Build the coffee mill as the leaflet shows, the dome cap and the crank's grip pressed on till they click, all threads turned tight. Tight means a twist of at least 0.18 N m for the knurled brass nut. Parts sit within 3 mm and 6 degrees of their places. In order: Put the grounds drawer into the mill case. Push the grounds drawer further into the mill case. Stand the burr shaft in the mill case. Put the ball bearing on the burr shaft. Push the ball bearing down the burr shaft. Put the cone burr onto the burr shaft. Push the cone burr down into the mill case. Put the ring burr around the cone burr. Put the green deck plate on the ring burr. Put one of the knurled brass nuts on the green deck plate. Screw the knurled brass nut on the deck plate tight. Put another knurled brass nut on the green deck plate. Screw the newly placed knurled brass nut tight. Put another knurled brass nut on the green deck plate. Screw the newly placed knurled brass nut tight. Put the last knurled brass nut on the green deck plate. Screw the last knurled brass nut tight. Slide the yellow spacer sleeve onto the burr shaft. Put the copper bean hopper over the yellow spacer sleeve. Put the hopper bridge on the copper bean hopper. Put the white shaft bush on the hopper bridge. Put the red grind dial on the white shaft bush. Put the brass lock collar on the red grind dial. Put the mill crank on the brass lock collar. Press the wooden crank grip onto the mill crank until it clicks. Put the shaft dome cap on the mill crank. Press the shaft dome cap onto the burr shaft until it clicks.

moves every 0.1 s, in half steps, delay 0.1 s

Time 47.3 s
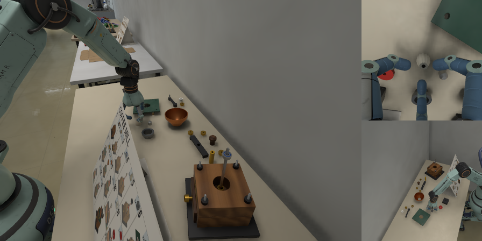C535 R444625434500600499599500512041t500471633i525514633m475514633e417503377

R499500498
R500504500
R503518503
R506532505502500499500
R505534503
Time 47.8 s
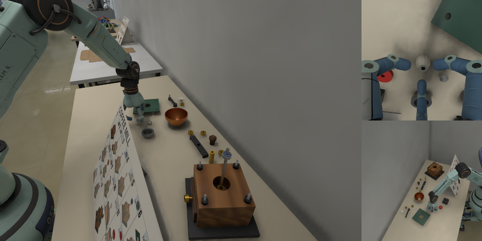C535 R444628434500600499599500512041t500471633i525514633m475514633e417504378

R502528499t500506500i496498500m504497500
R500518500
R500506500t500505500i496498500m504497500
Rt500503500i496498500m505497500
